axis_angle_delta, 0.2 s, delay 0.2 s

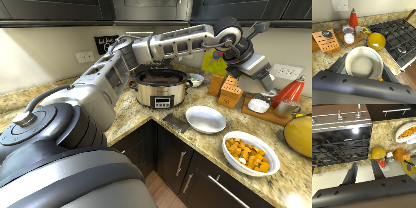R 390 -340 284, 68 19 -71, -27 96 0, 40. L 574 140 279, 66 -40 -64, -52 -85 0, 86. Base. Head 52 36. Camera 94 69 437, 50 64 -59, 79 -62 0

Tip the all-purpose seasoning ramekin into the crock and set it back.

right position: 0.0 0.0 0.0
left position: 0.0 0.1 0.0; rotation: -0.97 0.03 -0.25 0.1; gripper: 7.2
base: -0.7 0.0 0.2
